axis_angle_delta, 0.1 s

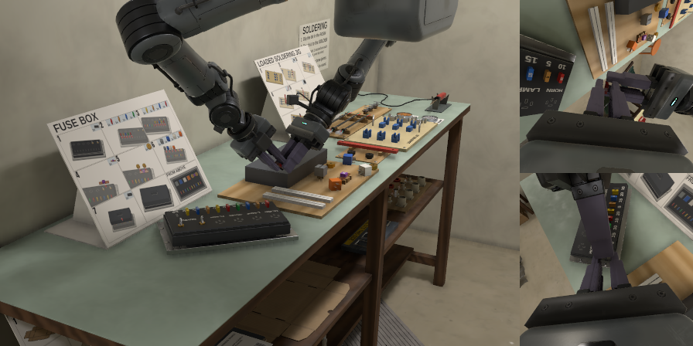R 253 -15 135, 31 63 -71, 90 -44 0, 18. L 265 9 148, -30 -62 -72, -32 -65 69, 14. Base. Camera -436 1377 649, 45 -83 -33, -88 -48 1

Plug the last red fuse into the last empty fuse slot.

right gripper: 1.4
left position: 0.0 0.0 0.0; gripper: 0.0
base: 0.0 0.0 0.0
